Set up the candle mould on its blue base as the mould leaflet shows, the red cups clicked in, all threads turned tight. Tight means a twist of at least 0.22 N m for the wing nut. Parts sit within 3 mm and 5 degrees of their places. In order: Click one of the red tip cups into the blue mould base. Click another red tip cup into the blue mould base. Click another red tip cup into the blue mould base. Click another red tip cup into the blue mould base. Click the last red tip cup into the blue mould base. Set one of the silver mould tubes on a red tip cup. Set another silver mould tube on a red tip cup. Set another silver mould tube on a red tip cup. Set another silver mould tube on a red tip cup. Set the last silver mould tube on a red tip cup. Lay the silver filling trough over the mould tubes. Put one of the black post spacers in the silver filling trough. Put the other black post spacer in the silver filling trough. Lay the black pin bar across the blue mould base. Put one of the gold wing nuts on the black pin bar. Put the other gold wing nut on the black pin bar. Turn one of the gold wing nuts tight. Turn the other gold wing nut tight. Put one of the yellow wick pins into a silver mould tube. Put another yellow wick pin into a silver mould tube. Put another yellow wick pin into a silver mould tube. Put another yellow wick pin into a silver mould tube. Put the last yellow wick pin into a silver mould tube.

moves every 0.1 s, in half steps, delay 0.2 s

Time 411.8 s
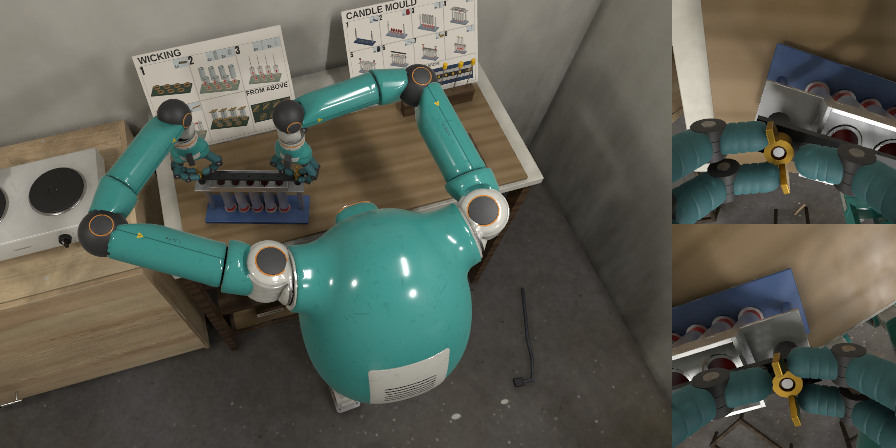C562 R475787440500600500596500471011t500485629i512510630m488515631e546729462 L413786442500600499597500523011t500515629i512484632m488491629e387728372

Ri500503500 Lm500496501
Li500501500m500501500
hold
R500498500500496500500 L500498500500496500500m500502500
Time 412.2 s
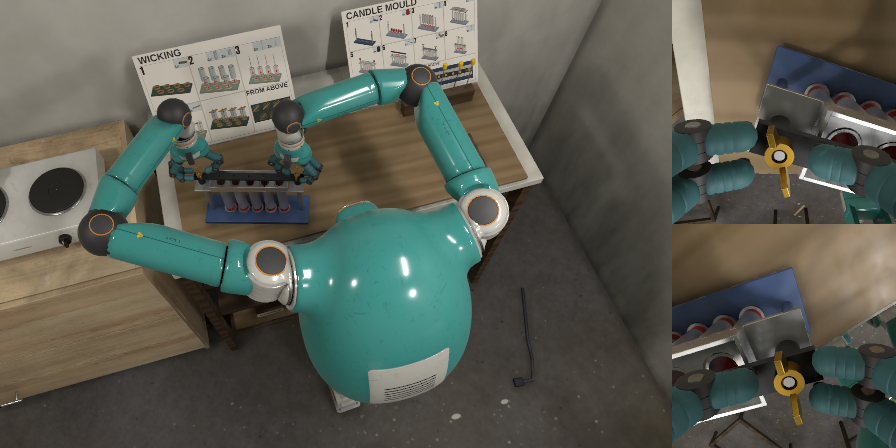C562 R474787440500600500596500471027t500478629i512522630m488521631e546729462 L412786442500600500597500523028t500522629i512478631m488477631e387728372

R500488500500474500500 L500488500500474500500
R500476498500446500500 L500476502500446500500
R500474498502418500500 L498474502500418500500e502486502
R500478498502400500500 L500478502500398500500e504486500
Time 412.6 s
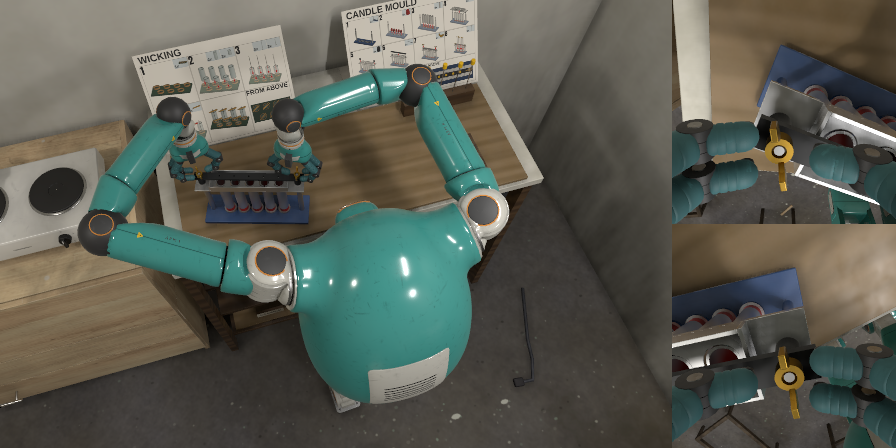C562 R474784440500600500600500491027t500477629i512521630m488521631e546729462 L412783442500600500591500542026t500522630i512479631m488479631e387728372

R502488498502392498500 L498488502500390500500e502492500
R502496498502390500500 L498496502500388500500e502496500
R500500498500390500500 L498500500500388500500
R502502498500390498500 L498500500500388498500
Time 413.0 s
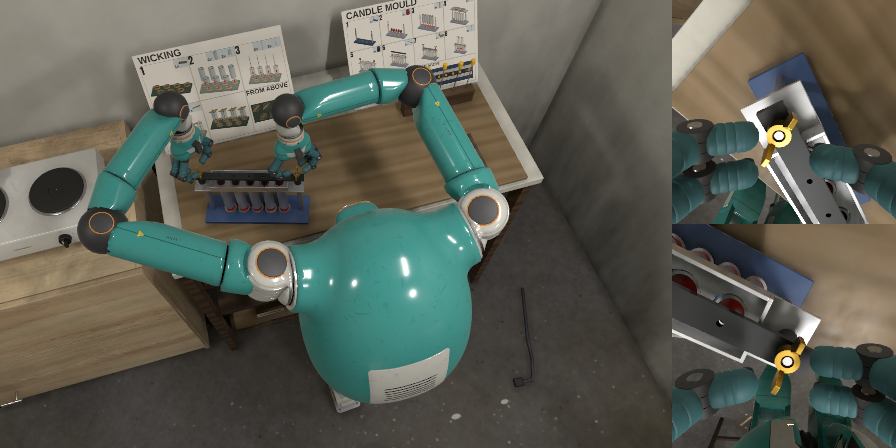C562 R475781440500600500583500556027t500477629i512521630m488521631e546730462 L412780443500600500543500590026t500522630i512479631m488479631e388726372

R502500498502390500500 L498498500500388498500
R502500500502390500500 L498500500500386500500
R502500500502390500500 L500500500500386500500e502494498
R502502500502390500500 L500500498500388500500
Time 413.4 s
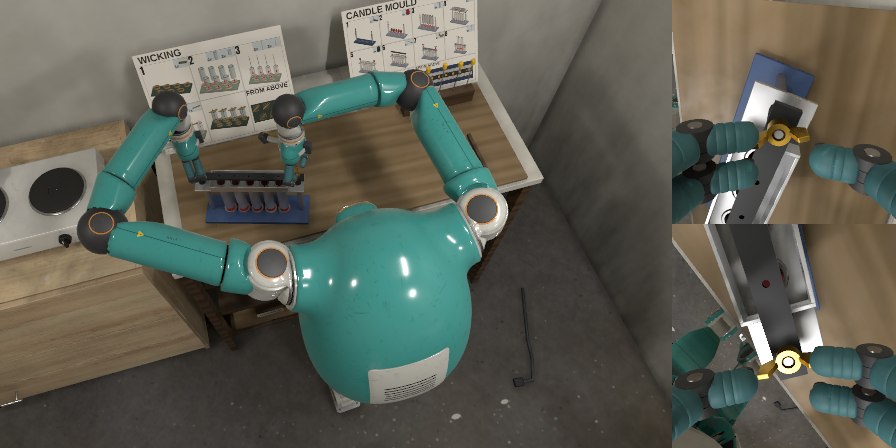C562 R475781439500600500515500599027t500477629i512521630m488521631e545734463 L412780443500600500461500592026t500522630i512479631m488479631e388726372

R502500500500390500500e502504500 L498500498500388500500
R502502502500390500500e504486498 L498502498500388498500
R502506502502390500500 L500506498500388498500
R502512502502392500500 L500514498500392500500
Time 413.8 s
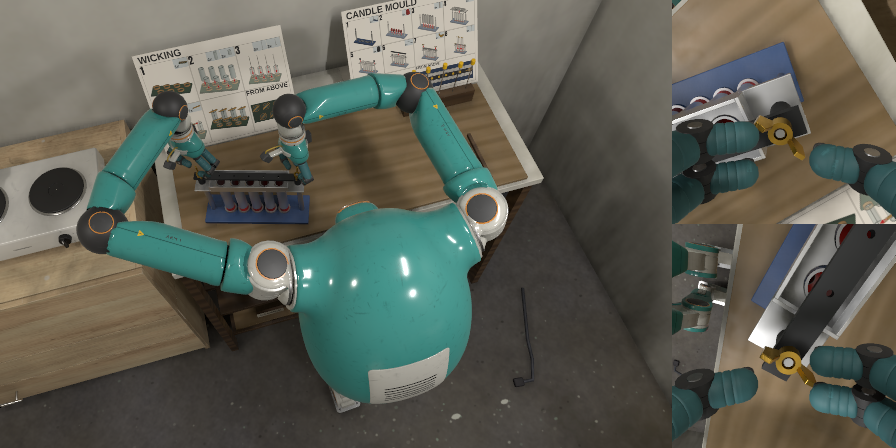C562 R475781440500600500438500578027t500477629i512521630m488521631e545737463 L411780442500600500405500532026t500522630i512479631m488479631e388725371

R500516502502410500500 L500518498500408500500
R500520502502432500500 L500520500500430498500
R500514500500462500500 L500514500500460500500
hold
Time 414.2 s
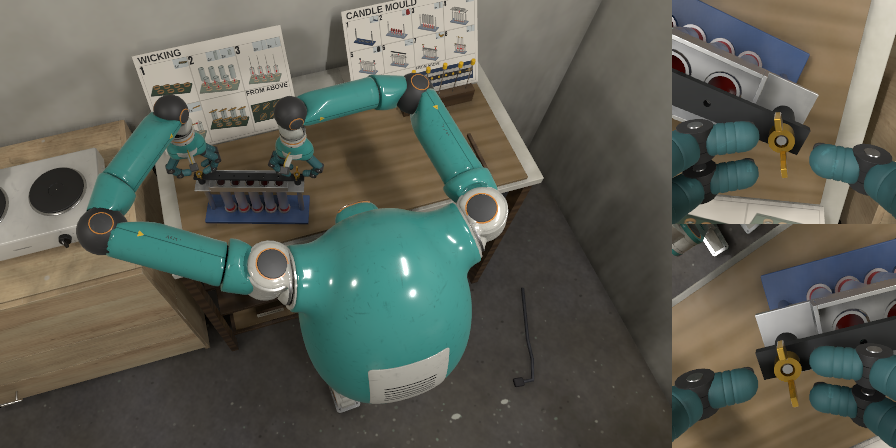C562 R475784440499600500402499518027t500477629i512521630m488521631e545738464 L411783442500600500408500460026t500522630i512479631m488479631e388725371

R500500500500498500500
hold
hold
R500506500500498498500t500505500i500497500m500495499 L500506500t500496500i500504500m500504500
R500512500500496500500t500506500i500496500 L500512498t500495500i500505500m500505500
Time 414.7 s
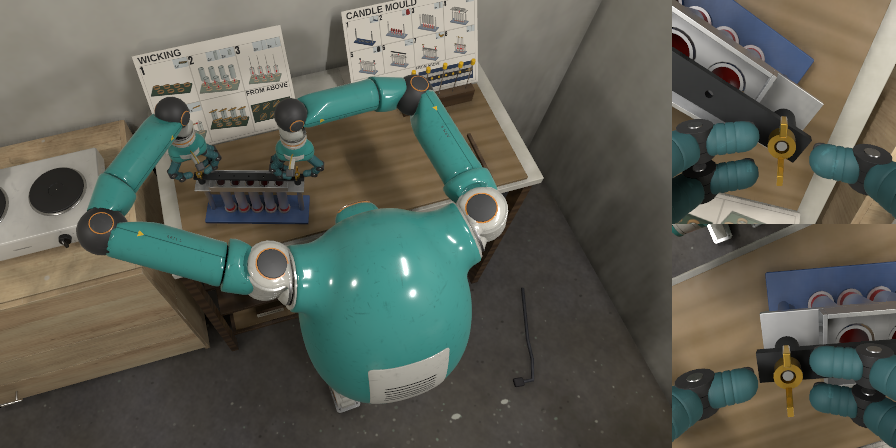C562 R475785440499600500400499506027t500477629i512521630m488521631e545740464 L411784442500600500413500450026t500522630i512479631m488479631e388725371

R500510502i500496501m500495500 L500510498i500505500m500505500
R500504502500504500500t500503500i500496501m500495500 L500504500500504500500t500497500i500505500m500505500
R498500500500526500500t500502500i500496500m500495500 L500500502500528500500t500497500i500505500m500505500e502496496
R498500498500552500500t500502500i500495500m500495500 L500500502500554500500i500505500m500505500
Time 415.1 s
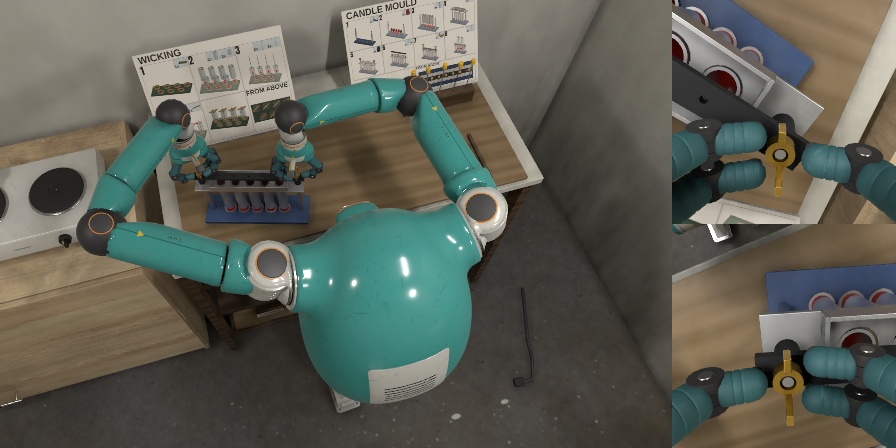C562 R475787440500600500400500505017t500483629i512518630m488517631e545741464 L411786442500600500413499450017t500518630i512483631m488483631e388726371

R500500498500580500500t500503500i500495500m500495500 L500498502500582500500t500497500i500505500m500505500
R500500498498602500500t500503500i500495500m500498500 L500502502500602500500t500496500i500505500m500505500
R500500498498610500500t500504500i500495500m500500499 L500500502500610500500t500496500i500501500m500505500
R500502498498610500500t500499500i500495500m500500499 L500500500500612502500t500501500i500500499m500505500e500498502
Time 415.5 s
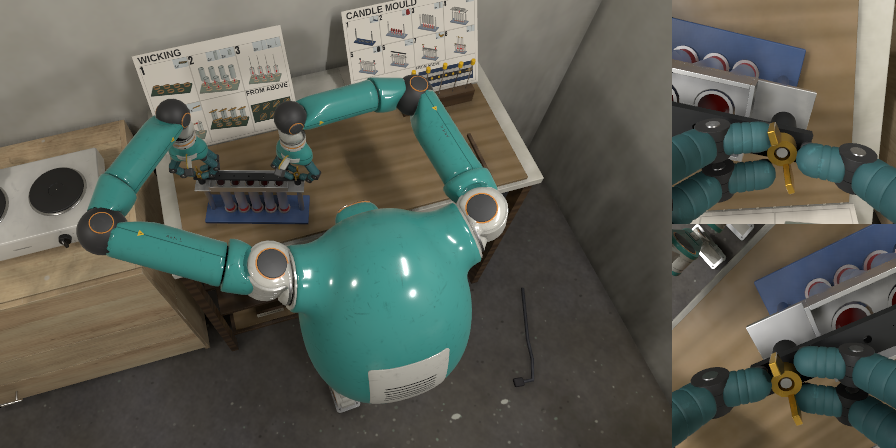C562 R475787440500600500413500549011t500485630i512513631m488513631e545739464 L412786442500600500400500496010t500515630i512487632m488489631e388725371

R498500498498610500500i500495500 L500502500500612502500t500500499i500502498m500501499
R498500500498612500500t500502498i500498498m500495498 L500502502500612500500t500497497i500507497m500502498
R498502500498612500500t500507496i500496497m500492497 L498502502500612500500t500492496i500510496m500504497
R498500498500610500500t500510495i500495496m500490496 L500500502500612500500t500491495i500510495m500506496
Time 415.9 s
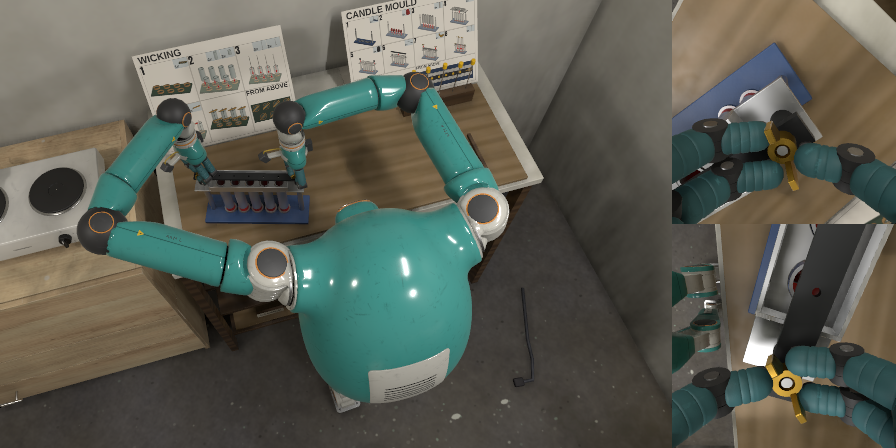C562 R475787440500600500477500597010t500485630i512509631m488515631e545736463 L412786442500600500430500571008t500514630i512486631m488493631e388726371

R498500498500610502500 L500500500500612502500t500493496e500498502
R498500500498610502500i500494497 L500502500500612502500t500493496i500510495m500506497
R500500500498612500500m500491496e502478498 L500500500500614500500
R500500500498612500500 L500500500500614500500
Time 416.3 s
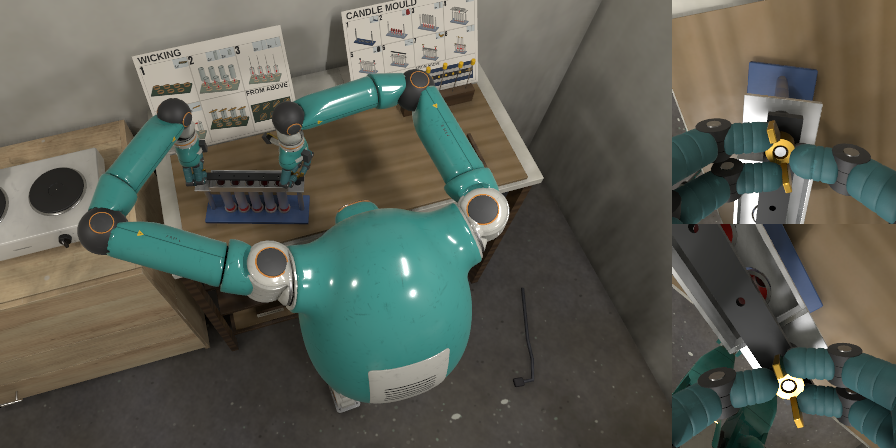C562 R474787440500600500557500582005t500488629i512508630m488513631e545734462 L412786442500600500506500600004t500512629i512487631m488493630e388727372

R500500500498610500500 L500502502500612500500e498500502
R500500500500608500500 L500502502500608500500
R498500498500592500500 L500500502502592500500
R498500498500570502500 L500500502502570500500
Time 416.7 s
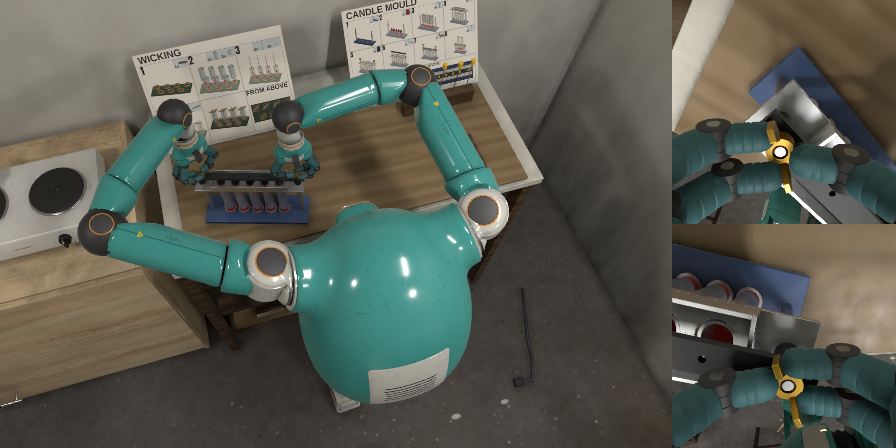C562 R474787440500600500599500514004t500488629i512507629m488512630e546730462 L413786442500600499579500562004t500512629i512487631m488493630e387727372

R498500498498538502500 L500500504500540500500
hold
R498500498500502500500
hold
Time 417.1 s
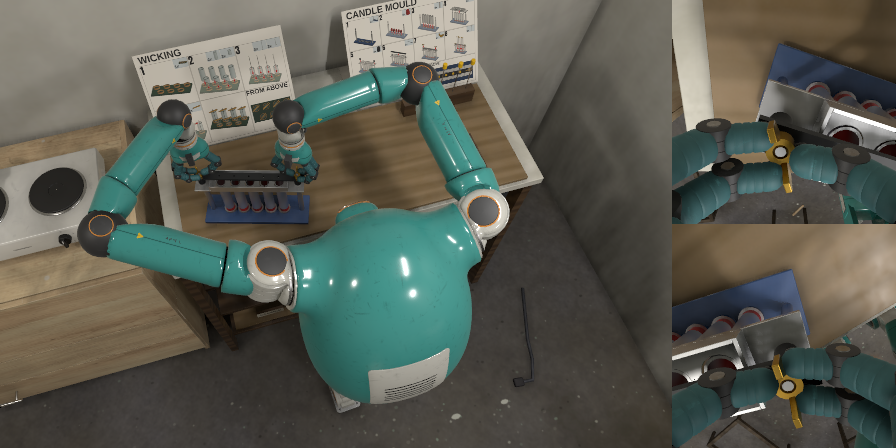C562 R475787441500600500596500471004t500488629i512507629m488512630e546727461 L412786442500600500597500523004t500512629i512487631m488493630e387728371

hold
Rt500506497i500497499m500493497 Lt500495497i500508496m500504498
Rt500502499i500499500m500498499 Lt500498499i500503499m500502499
Rt500499500i500501500m500501500 Lt500501500i500499500m500499500
Rt500498500i500502500m500502500 Lt500502500i500498500m500498500
R498500498t500497500i500503500m500503500 Lt500504500i500497500m500496500
Rt500496500i500504500m500504500 Lt500505500i500496500m500495500
Rt500490500i500513500m500508500 Lt500508500i500491499m500485500
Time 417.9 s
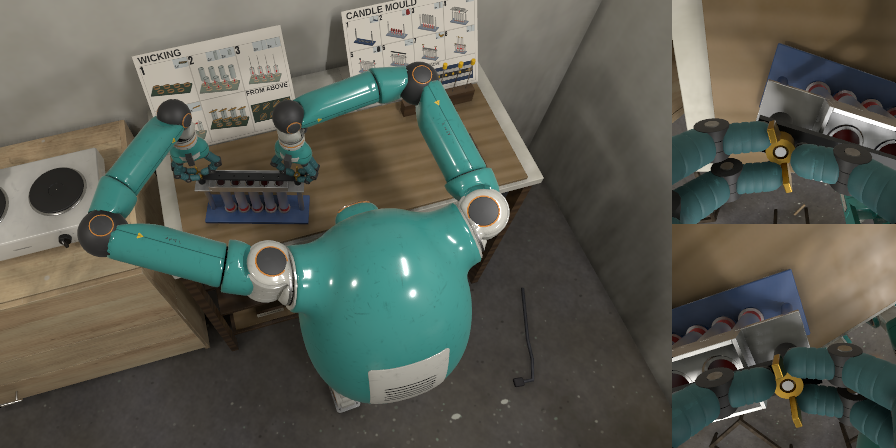C562 R475787441500600500596500471007t500487629i512508630m488514631e546727461 L412786442500600500597500523006t500513629i512486632m488493630e387728371

Rt500493500i500515500m500506500 Li500493499m500484501
R498500500i500512500m500504500 L500500502500500500500t500505501i500496499m500486501
Ri500504500 Lm500496501
R500498500500494500500i500499500 L500498500500496500500i500501500m500501501
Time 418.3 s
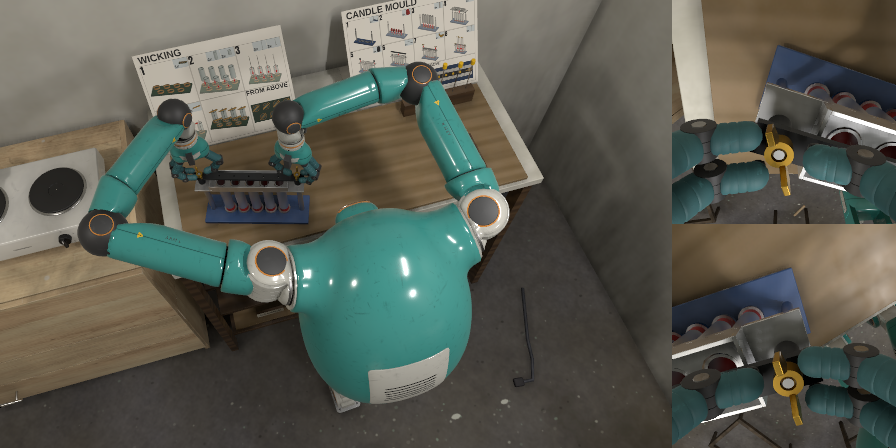C562 R474787440500600500596500471023t500479629i512518630m488520631e546727461 L412786442500600500597500523023t500520629i512479631m488482630e387728372

R500486500500472500500 L500488500500472500500m500503500
R502476498500446500500 L500476502500444500500
R502474498502420500500i500499501 L500474502500418500500e502486502
R500480498502400500500 L500478500500398500500m500501500e504486498
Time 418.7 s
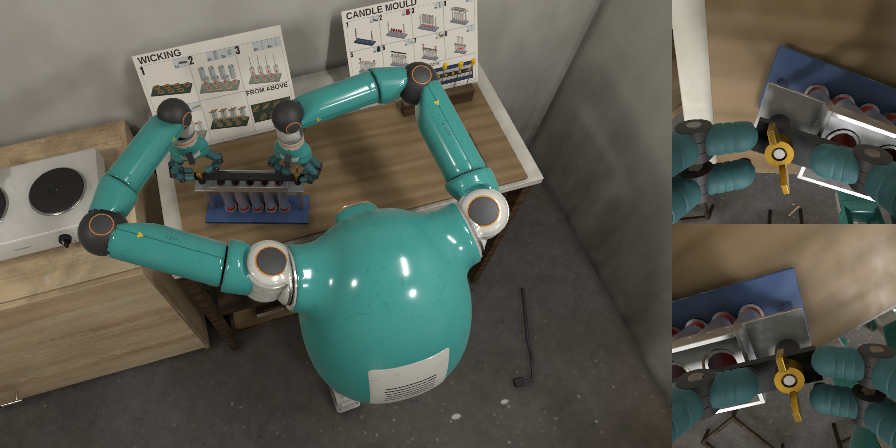C562 R474786440500600500598500480027t500478629i512522630m488521631e546727461 L412785442500600500595500531027t500522630i512479631m488478631e387728372

R500488498502392500500 L498488500500390500500e502492498
R502496498500390500500 L496498502500388498500e502496500
R502500500500390500500 L496500502500386498500
R502500500502390500500 L498498500500386500500
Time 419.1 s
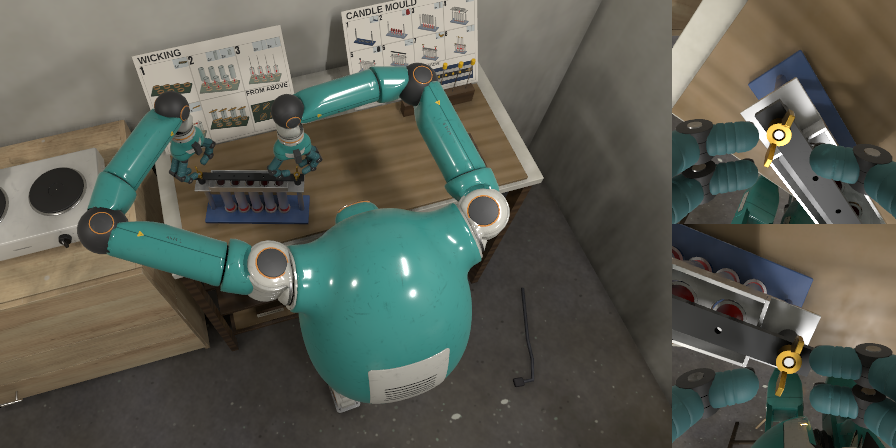C562 R474782440500600500588500547026t500478629i512521631m488521631e546728461 L412781442500600500552500585026t500522630i512479631m488479630e388726372

R502500498502388500500 L500500500500388500500
R502500498502388498500 L500500500500388500500
R500500500502390500500 L498502498500386498500
R502500500502390500500 L498500498500386498500e502492494
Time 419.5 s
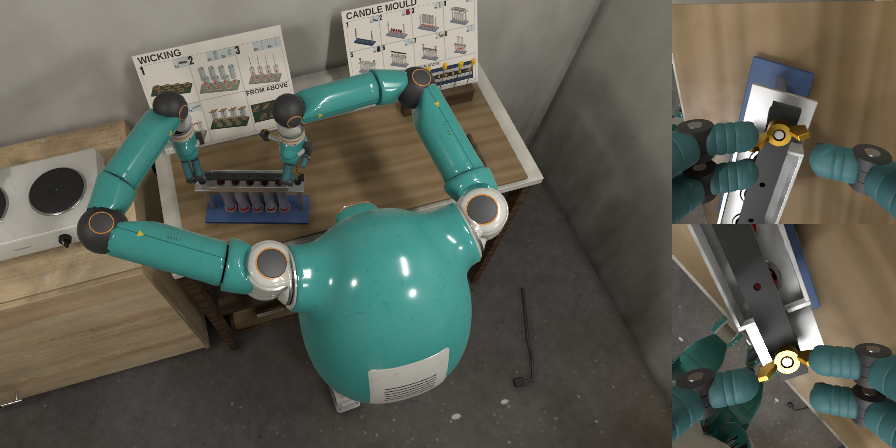C562 R475781440500600500525500597026t500478629i512521631m488521631e546733463 L412780443500600500470500595026t500522630i512479631m488479630e388725372

R502502500502390500500 L498500498500388500500
R502502502502390500500 L500500500500388500500
R502508502500390498500 L500508498500386498500
R500510502500392500500 L500512498500390498500
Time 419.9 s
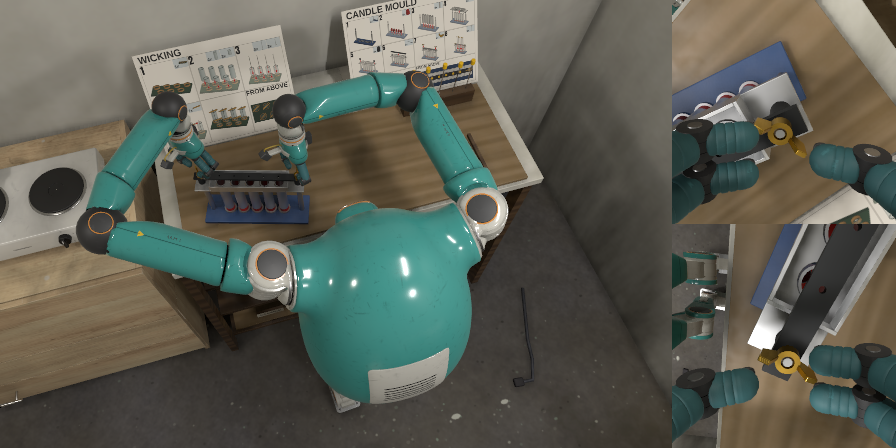C562 R475781440500600500445499584026t500478629i512521631m488521631e545736463 L411780442500600500409500541026t500522630i512479631m488479630e388724371

R500516502502408500500 L500518498500408500500
R502520500502430500500 L500520500500430500500e502498500
R500514500500462500500 L500512500500460500500
R500506500500488500500
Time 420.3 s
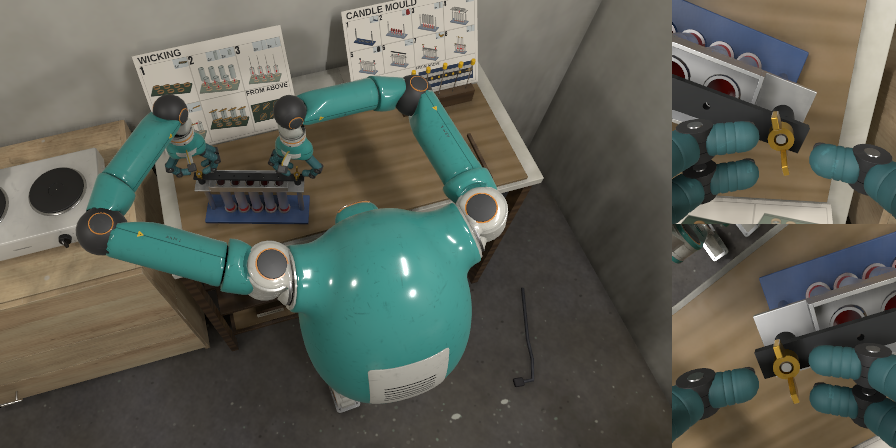C562 R475784440500600500402500522026t500478629i512521631m488521631e545740464 L411783442500600500407500464026t500522630i512479631m488479630e388725371

R500500500
hold
R500500502500500500500t500504500i500495500m500496500 L500502500t500496500i500504500m500504500
R500506502500498500500t500505500m500495500 L500508500t500495500i500505500m500505500
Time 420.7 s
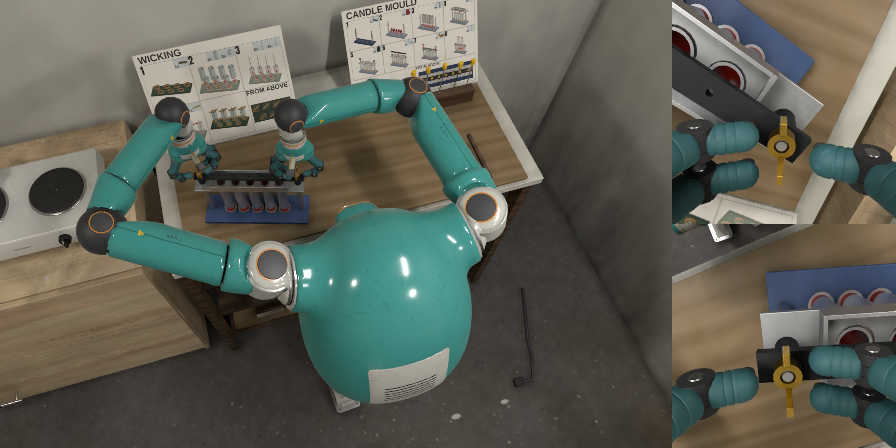C562 R475786440500600500400500505026t500478629i512521631m488521631e545742464 L411784442500600500414500448026t500522630i512479631m488479630e388724371

R500512500500496500500i500495500m500495500 L500512500i500505500m500505500
R500510500t500503500i500495500m500495500 L500508498t500497500i500505500m500505500
R498504500500504500500t500502500i500495500m500495500 L500504498500504500500t500497500i500505500m500505500
R498500500500528500500t500503500i500495500m500495500 L500500500500526500500i500505500m500505500
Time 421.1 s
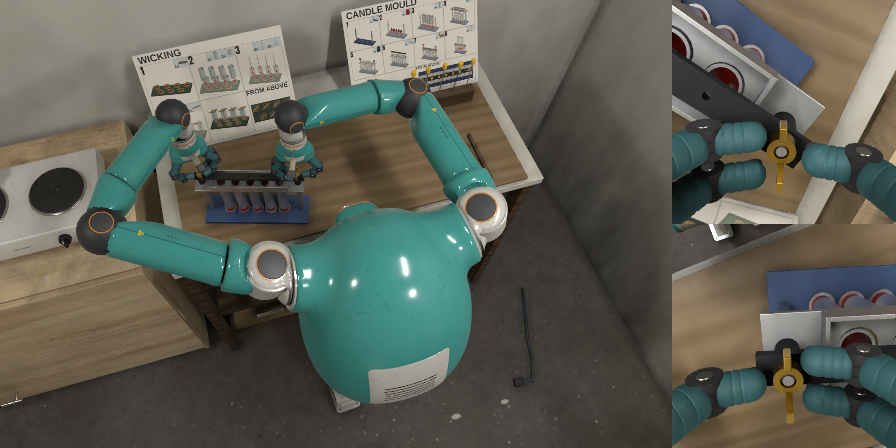C562 R475787440500600500400500503017t500482629i512516631m488517631e545742464 L411786442500600500414500448017t500518630i512483631m488484630e388725371

R500500498500554500500t500503500i500495500m500495500 L500500502500554500500t500496500i500505500m500505500
R500500498498580500500t500504500i500495500m500495500 L500500502500584500500t500496500i500505500m500505500
R500500498498600500500t500504500i500495500m500499500 L500500502500602500500t500496500i500501500m500505500
R500502498498610500500t500499500i500499499 L500502502500610502500t500501499m500505500e500500502
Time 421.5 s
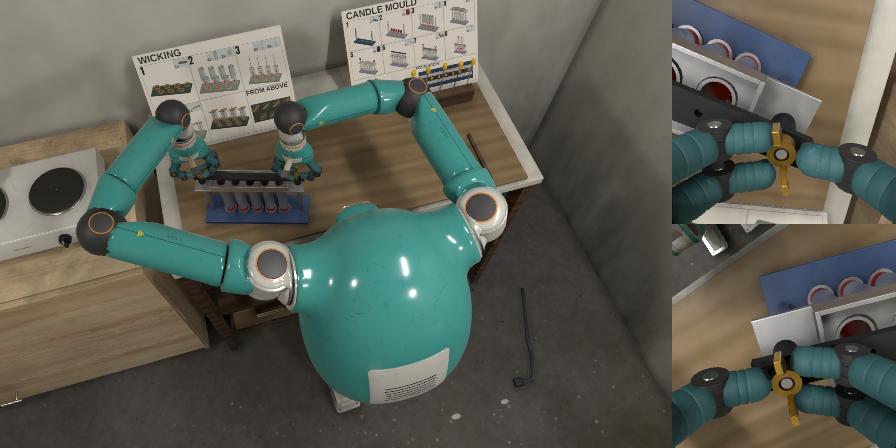C562 R475787440500600500405500531010t500485629i512511631m488513631e545742464 L412786442500600500403500475009t500515630i512488631m488489631e388725371

R500502498498612500500t500502498i500498498m500496498 L500502502500612502500t500499498i500503498m500501499
R500502500498612500500t500505496i500495496m500492496 L500502502500614500500t500495497i500507497m500502498
R498502500498612500500t500508495i500493496m500490495 L498504502500614500500t500492495i500509495m500505496
R498500498498612500500e500494502 L500500502500614502500t500492495i500510495e500500500
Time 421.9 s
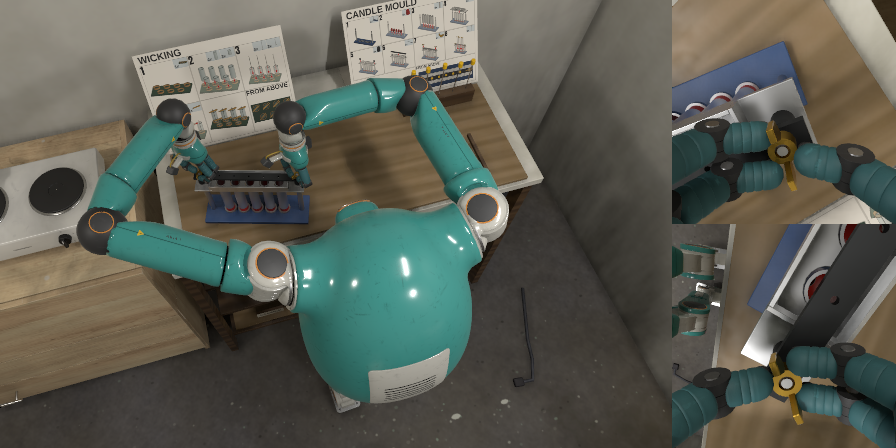C562 R475787440500600500457500590008t500486629i512509631m488513631e545739463 L412786442500600500416500554007t500514629i512487632m488492631e388725371

R498500498498612500500t500508496e502482500 L500500500500612502500t500493496m500506497
R500500500498610500500i500495498m500491496 L500500500500612500500
R498500500500610500500 L500500500500612500500i500510495
R498500500500612500500 L500500502500614500500t500492496
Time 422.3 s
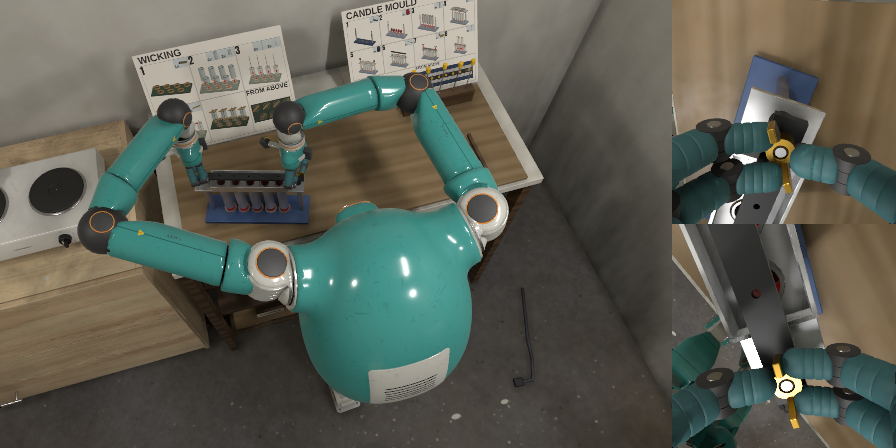C562 R475787440500600500538500592005t500487629i512507629m488511630e545737463 L412786442500600500485500599005t500512629i512487631m488493629e388726372

R498500500498612500500 L500500502500614500500
R498500500498612500500 L500500502502612500500e500498500
R498500500498608502500 L500502502502610500500
R498500500500592502500 L500500502500594500500
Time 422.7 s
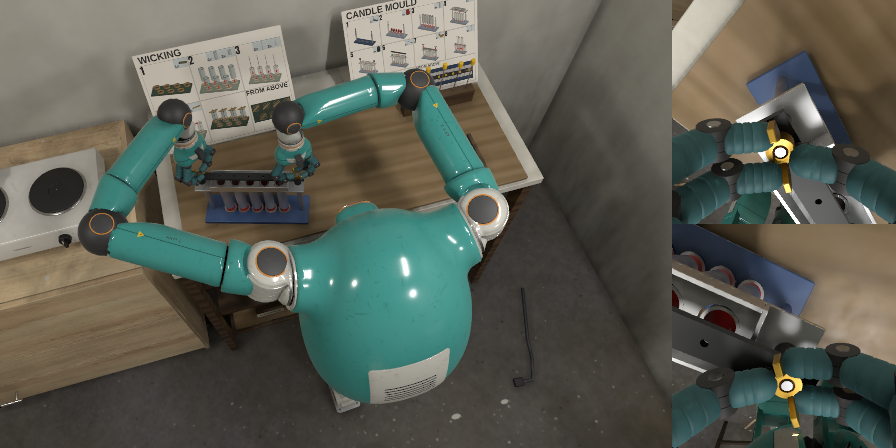C562 R474787440500600500594500534004t500488629i512507630m488511630e545733463 L412786442500600499564500577004t500512629i512487631m488493630e387728372

R498500498500570500500 L500502502500572502500
R498500498500538500500 L500502504500540500500
hold
R496500498500502500500
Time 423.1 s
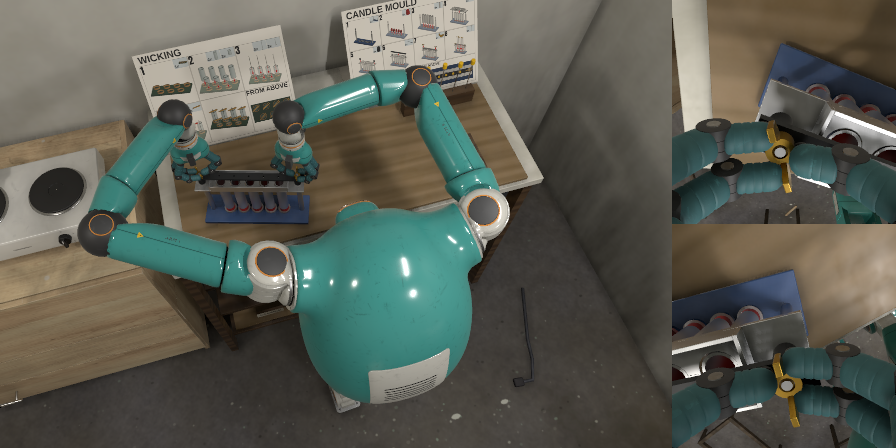C562 R475787440500600500596500473004t500488629i512507630m488511631e546730462 L412786442500600500597500525004t500512629i512487631m488493630e387728371

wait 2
Rt500506497i500496498m500493497 Lt500494496i500508496m500504498
Rt500502499i500498499m500497499 Lt500498499i500503499m500501500
Rt500499500i500501500m500501500 Lt500501500i500499500m500499500
Rt500498500i500502500m500502500 Lt500502500i500498500m500498500
Rt500497500i500503500m500503500 Lt500504500i500497500m500496500
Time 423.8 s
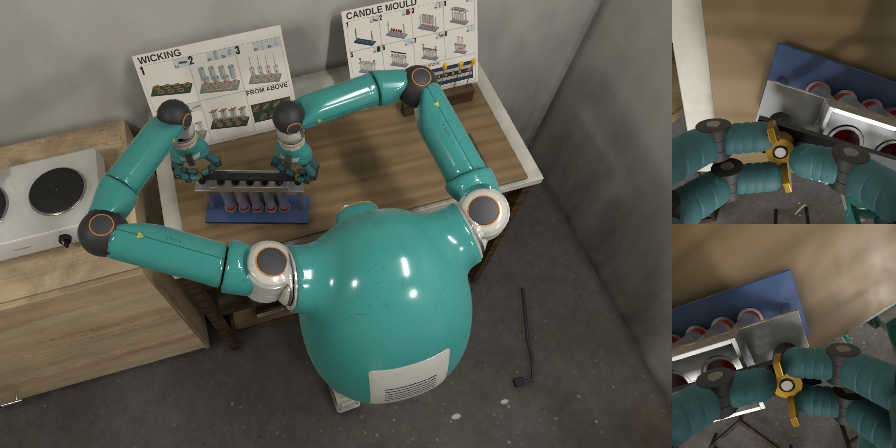C562 R475787440500600500596500471005t500487629i512507630m488512631e546730462 L412786442500600499597500523005t500512629i512487632m488493630e387728371

Rt500496500i500504500m500504500 L500500504t500505500i500496500m500495500
Rt500491500i500513500m500510500 Lt500509500i500491499m500486501
Rt500494500i500515500m500510500 Li500493499m500484501
Ri500514500m500510500 Li500497499m500487501
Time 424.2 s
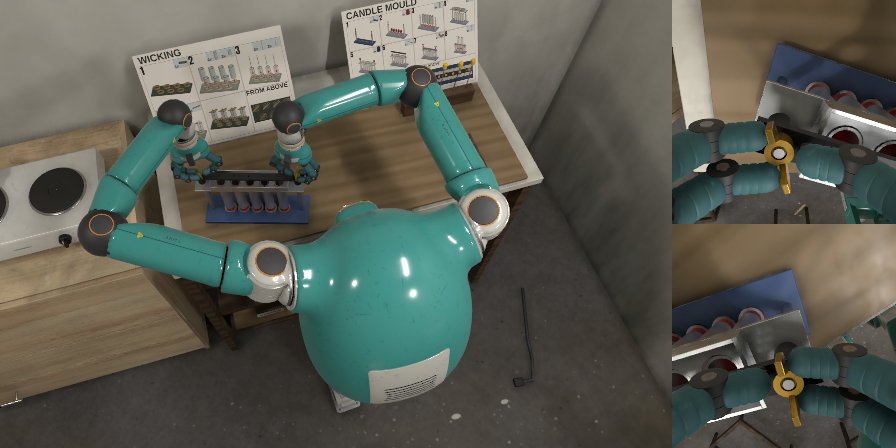C562 R474787440500600500596500471012t500484629i512511630m488515630e546730462 L413786442500600499597500523012t500516629i512483632m488490629e387728372

Rt500499500i500505500m500507500 Lm500496501
R502498500500494500500i500499500 L502498500500496500500m500501501
R502488500500472500500m500498500 L500488500500474500500t500500501
R500476500500448500500m500495500 L498476502500446500500m500502500
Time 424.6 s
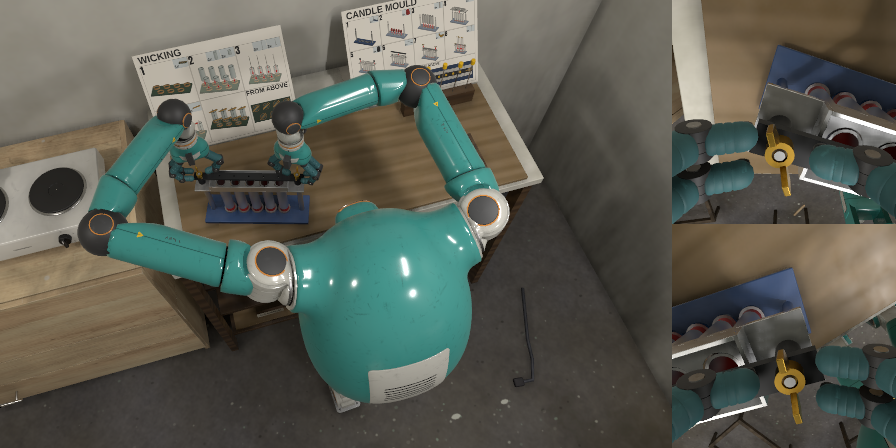C562 R474787440500600500596500472030t500478629i512524630m488526630e546730462 L412786442500600500597500524028t500522629i512478631m488476630e387728372

R500474498500420500500 L498472502500418500500
R500478496500400500500 L500478502500398500500e502486502
R500488498502392500500 L500488502500390500500e504488500
R502496500502390500500 L498496502500388500500e502494498
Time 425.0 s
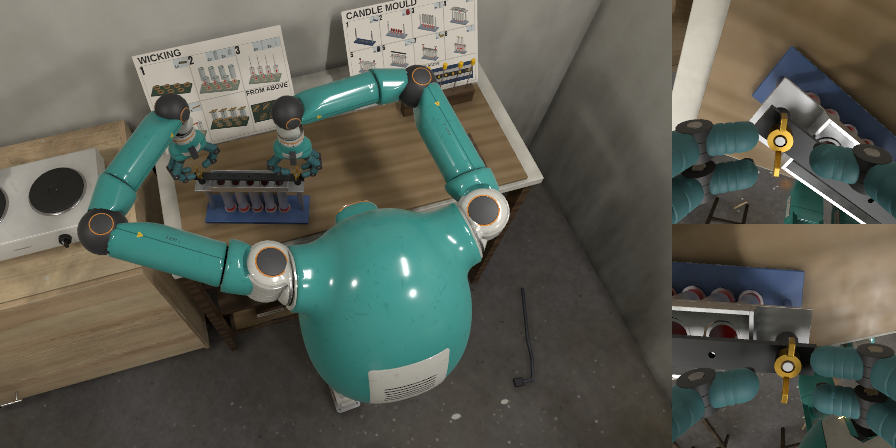C562 R474783440500600500598500518027t500478629i512522630m488522630e546730462 L412782442500600500576500565026t500522630i512479631m488479631e388727372

R502500498502390500500 L498502500500388498500
R502500498502390500500 L498500500500388498500
R500498498502390500500 L498498500500388500500
R502502500500390498500 L498502500500388500500
